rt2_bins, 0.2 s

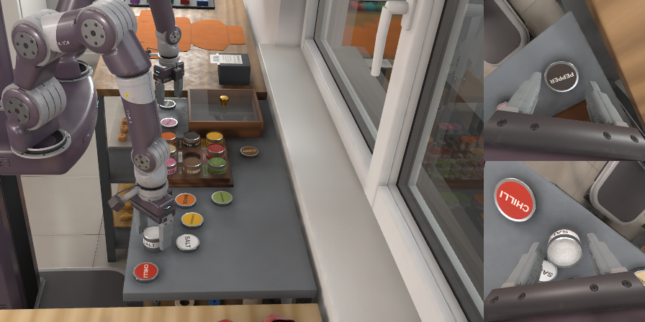R 314 -316 37, 0 0 -100, -70 71 0, 68. L 338 381 35, 0 0 -100, 70 71 0, 70. Base. Camera 376 -1296 893, 11 83 -55, 99 -9 6

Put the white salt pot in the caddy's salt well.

0 128 128 128 128 128 128 178 128 128 128 128 128 128 65 128 128 128
